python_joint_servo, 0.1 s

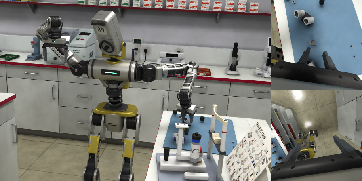R joints -5 132 43 103 -39 106 -140, 301 -269 483, 0 0 -100, 0 -100 0, 110. L joints 83 124 -105 132 -105 99 163, 80 486 125, -44 14 -89, 43 90 -6, 43. Torso joints 415. Base. Camera 2003 475 846, -95 -16 -28, -18 98 4
right.servo_j([-0.089, 2.306, 0.752, 1.800, -0.674, 1.850, -2.447])
right.gripper.move(0.110)
left.servo_j([1.441, 2.168, -1.828, 2.305, -1.840, 1.725, 2.847])
left.gripper.move(0.043)
torso.move(0.415)
base.move(0.000, 0.000, 0.000)

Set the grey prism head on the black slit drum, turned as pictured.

right.servo_j([-0.090, 2.307, 0.752, 1.799, -0.674, 1.849, -2.447])
left.servo_j([1.392, 2.225, -1.924, 2.336, -1.938, 1.650, 2.930])
